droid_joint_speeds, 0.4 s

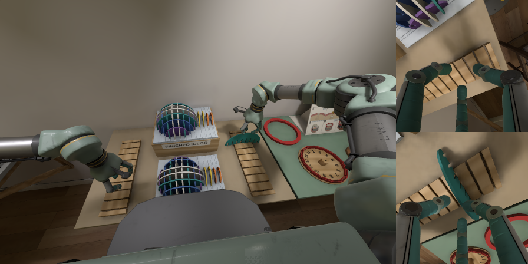R joints 97 42 -124 78 -98 74 -110, 561 -339 135, -1 0 -100, 50 -87 -1, 31, tips 0 -30 146, 8 5 146, -26 15 146. L joints 100 60 -119 136 -126 86 -129, 340 270 172, 0 -1 -100, -100 0 0, 40, tips 0 28 147, 24 -14 147, -24 -14 147. Torso joints 451. Base. Camera 104 -9 684, 65 -7 -76, -11 -99 0

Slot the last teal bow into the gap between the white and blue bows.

[0.00, -0.01, 0.00, 0.00, 0.00, 0.00, 0.00, 0.79, 0.000, 0.000, 0.000, 0.000, 0.000, 0.000, 0.000, 0.000, 0.000, 0.00, 0.00, 0.00, 0.00, 0.00, 0.00, 0.00, 0.72, 0.000, 0.000, 0.000, 0.000, 0.000, 0.000, 0.000, 0.000, 0.000, 0.000, 0.000, 0.000, 0.000]
